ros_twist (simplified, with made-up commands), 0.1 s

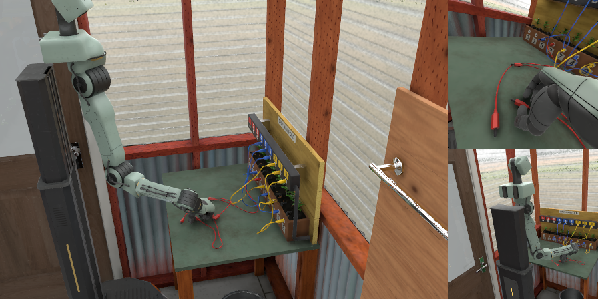R 450 -108 8, -19 29 -94, 84 55 0, 11, tips 22 35 128, 23 78 130, 8 53 89, -13 48 80. Base. Camera 287 -1622 1121, 17 88 -45, 98 -20 -2

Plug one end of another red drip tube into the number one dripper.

twist: {linear: {x: 0.001, y: 0.006, z: -0.026}, angular: {x: 0.00, y: 0.00, z: 0.00}}
gripper: {position: 0.011}
thumb: {thumb_x: 0.000, thumb_y: 0.000, thumb_z: 0.000}
index: {index_x: 0.000, index_y: 0.000, index_z: 0.000}
middle: {middle_x: 0.000, middle_y: 0.000, middle_z: 0.000}
ring: {ring_x: 0.000, ring_y: 0.000, ring_z: 0.000}
cmd_vel: {linear: {x: 0.000, y: 0.000}, angular: {z: 0.00}}
